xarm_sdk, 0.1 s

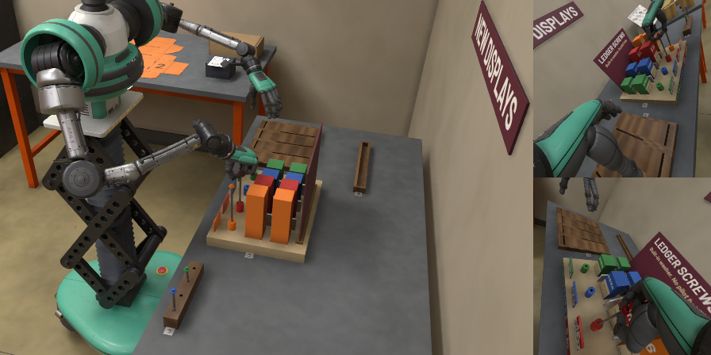R 457 -75 933, 4 7 -100, 69 72 8, 0, tips 18 35 106, 19 52 108, 7 45 63, -10 43 56, -22 42 51. L 421 329 952, 12 -10 -99, -72 67 -15, 96, tips 15 12 123, 21 -105 124, 4 -107 126, -13 -107 122, -28 -105 102. Base. Camera 764 -1321 1804, -15 81 -56, 97 22 5
right.set_servo_cartesian([457.0, -75.0, 932.8, 175.6, -1.5, 136.0])
right.set_gripper_position(0)
right.move_thumb(17.5, 35.1, 106.5)
right.move_index(19.2, 51.9, 108.5)
right.move_middle(6.6, 44.8, 63.0)
right.move_ring(-10.4, 43.0, 55.6)
right.move_little(-22.0, 41.9, 50.5)
left.set_servo_cartesian([421.2, 329.3, 951.6, -171.2, 0.5, -132.8])
left.set_gripper_position(850)
left.move_thumb(14.9, 12.0, 123.0)
left.move_index(21.5, -105.3, 124.4)
left.move_middle(4.2, -106.7, 125.6)
left.move_ring(-12.8, -106.9, 122.0)
left.move_little(-28.1, -104.6, 102.1)
base.move(0.0, 0.0, 0.0)

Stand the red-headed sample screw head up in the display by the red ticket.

right.set_servo_cartesian([456.4, -75.7, 926.5, 176.1, -1.0, 136.0])
right.move_thumb(19.9, 53.8, 95.0)
right.move_index(23.1, 34.1, 94.8)
right.move_middle(6.6, 44.8, 62.9)
right.move_ring(-10.6, 43.3, 55.4)
right.move_little(-21.6, 41.8, 50.5)
left.set_servo_cartesian([421.2, 329.2, 951.6, -171.2, 0.5, -132.8])
left.set_gripper_position(849)
left.move_thumb(15.0, 12.1, 123.3)
left.move_index(21.4, -105.2, 124.6)
left.move_middle(4.3, -106.9, 125.6)
left.move_ring(-12.7, -106.3, 121.6)
left.move_little(-28.0, -104.8, 102.2)
base.move(0.2, -0.1, 0.0)
